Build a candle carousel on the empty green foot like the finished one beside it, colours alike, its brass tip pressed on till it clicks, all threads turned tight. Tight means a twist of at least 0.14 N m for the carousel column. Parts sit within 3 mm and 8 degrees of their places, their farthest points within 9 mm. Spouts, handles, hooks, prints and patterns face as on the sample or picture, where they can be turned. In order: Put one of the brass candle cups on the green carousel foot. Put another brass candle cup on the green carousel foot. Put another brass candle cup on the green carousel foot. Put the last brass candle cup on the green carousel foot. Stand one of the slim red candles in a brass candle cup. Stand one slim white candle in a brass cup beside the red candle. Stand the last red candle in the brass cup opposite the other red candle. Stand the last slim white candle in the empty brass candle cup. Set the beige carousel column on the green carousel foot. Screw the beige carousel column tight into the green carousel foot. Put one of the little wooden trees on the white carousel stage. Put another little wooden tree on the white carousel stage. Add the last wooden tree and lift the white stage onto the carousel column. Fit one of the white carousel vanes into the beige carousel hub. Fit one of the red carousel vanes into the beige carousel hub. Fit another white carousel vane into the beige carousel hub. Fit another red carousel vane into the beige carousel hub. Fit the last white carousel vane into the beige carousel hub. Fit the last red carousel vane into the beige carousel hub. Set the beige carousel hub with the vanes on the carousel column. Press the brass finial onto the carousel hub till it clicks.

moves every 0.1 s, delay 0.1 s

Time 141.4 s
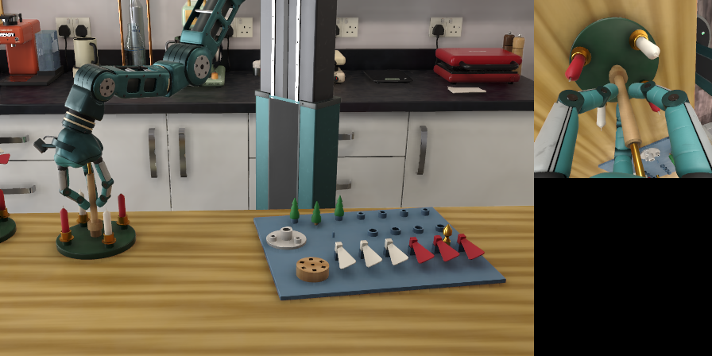C521 R411625555513599511576483563016t500485653i514508652m486508652e456566613

R500500500500505500500t500504498i496498498m504497498
R500500501500521500500t500508495i490494494m510494494
R500500502500539499500t500511493i487492491m513492491
R500500502500550500500t500512493m514492491
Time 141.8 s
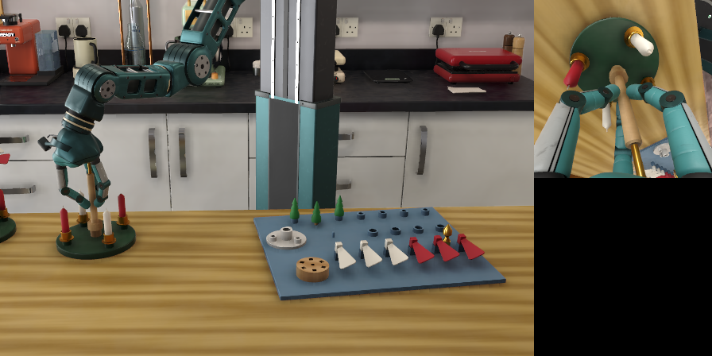C521 R411625555515599508588483545010t500487652i512507651m488507652e456566613

R500499501500553500500t500513493i486492491m515491490
R501499501500554500500t500513493i485491491
R501499501500554500500
R501499501500555500500m515491490
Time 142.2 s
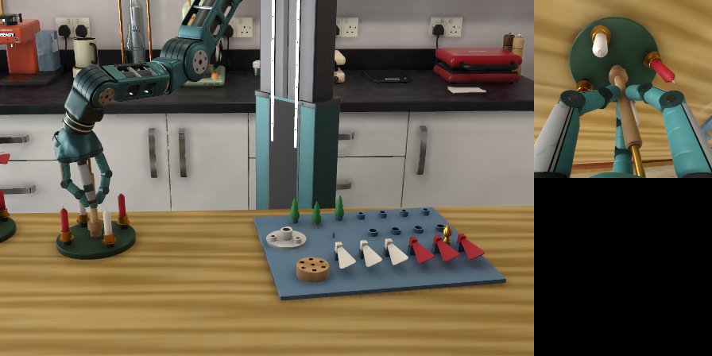C521 R411626555516598494594483470009t500487652i511506651m489507651e455562609

R501499501500555500500
R501499501500554500500
R501499501500554499500
R501499500500554499500
